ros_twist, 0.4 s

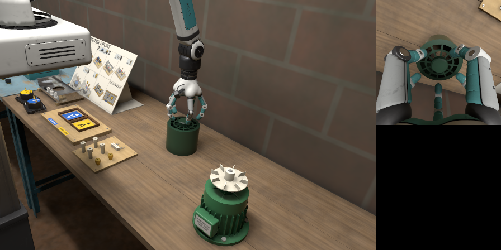R 577 -23 929, -1 0 -100, 53 85 0, 85, tips 0 -50 147, 49 -16 147, 30 41 147, -30 41 147, -49 -16 147. Base. Camera -165 -714 1437, 65 59 -48, 70 -71 9

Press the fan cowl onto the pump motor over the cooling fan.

twist: {linear: {x: 0.003, y: 0.004, z: -0.056}, angular: {x: 0.00, y: 0.00, z: 0.00}}
gripper: {position: 0.051}
thumb: {thumb_x: 0.000, thumb_y: 0.035, thumb_z: 0.000}
index: {index_x: -0.032, index_y: 0.012, index_z: 0.000}
middle: {middle_x: -0.020, middle_y: -0.028, middle_z: 0.000}
ring: {ring_x: 0.020, ring_y: -0.028, ring_z: 0.000}
little: {little_x: 0.034, little_y: 0.011, little_z: 0.000}
cmd_vel: {linear: {x: 0.000, y: 0.000}, angular: {z: 0.000}}
